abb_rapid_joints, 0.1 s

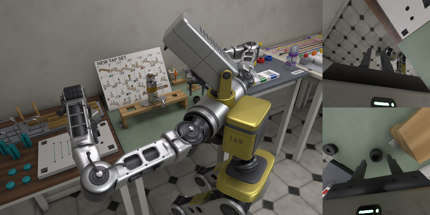R joints 125 79 -124 128 -84 87 105, 326 -313 847, 0 0 -100, 85 53 0, 58. L joints 111 77 -85 107 103 -113 -140, 360 381 980, 0 0 -100, 12 -99 0, 28. Torso joints 284. Base. Camera -253 674 1535, 54 -62 -56, -78 -61 -8
T_ROB_R: MoveAbsJ [125.5,78.9,-124.3,128.5,-84.5,86.6,105.4], vmax, fine, tool0;
T_ROB_R: g_MoveTo 58.2;
T_ROB_L: MoveAbsJ [111.3,77.0,-84.7,107.0,103.1,-113.4,-140.0], vmax, fine, tool0;
T_ROB_L: g_MoveTo 27.8;
Set_torso [284.0];
Set_base [0.0,0.0,0.0];

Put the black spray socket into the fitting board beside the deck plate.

T_ROB_R: MoveAbsJ [124.9,78.8,-124.5,128.6,-85.1,86.0,105.6], vmax, fine, tool0;
T_ROB_L: MoveAbsJ [111.3,77.0,-84.6,107.0,103.2,-113.4,-139.9], vmax, fine, tool0;
